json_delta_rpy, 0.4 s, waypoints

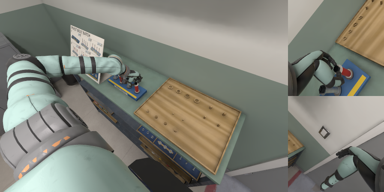R 406 -351 507, 0 0 -100, 100 0 0, 81, tips 13 -10 103, 18 89 104, 3 90 105. L 427 428 89, -2 0 -100, -98 18 2, 12, tips 14 -22 90, 15 -57 92, 5 -37 62. Base. Head 40 47. Camera 98 51 582, 45 44 -77, 64 -76 -6

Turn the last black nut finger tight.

{"right": {"position": {"x": -1.0, "y": 0.8, "z": 0.6}, "rotation": {"roll": 0.0, "pitch": -0.2, "yaw": 0.0}}, "left": {"position": {"x": 0.3, "y": 1.4, "z": 1.5}, "rotation": {"roll": -0.2, "pitch": -1.1, "yaw": 37.4}, "thumb": {"thumb_x": 0.1, "thumb_y": 0.7, "thumb_z": 0.3}, "middle": {"middle_x": 0.0, "middle_y": 0.0, "middle_z": 0.1}}, "base": {"forward": 0.3, "left": -0.5, "turn_left": 0.0}}
